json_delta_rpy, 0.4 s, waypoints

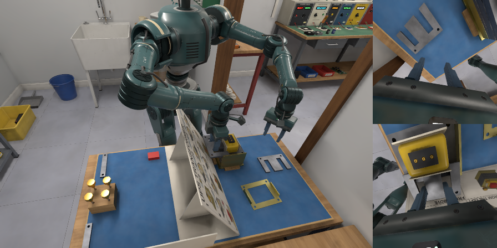R 382 -198 102, 0 -1 -100, 80 -60 1, 40. L 541 17 104, 0 0 -100, -100 0 0, 50. Base. Camera 641 -699 693, -48 58 -66, 75 66 4

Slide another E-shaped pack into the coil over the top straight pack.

{"right": {"position": {"x": 15.9, "y": 21.5, "z": -4.8}, "rotation": {"roll": 0.8, "pitch": 0.3, "yaw": -0.1}, "grip": 0.26}, "left": {"position": {"x": 0.1, "y": -0.4, "z": -0.4}, "rotation": {"roll": 0.1, "pitch": 0.0, "yaw": -0.8}}, "base": {"forward": 0.3, "left": 0.3, "turn_left": 0.0}}
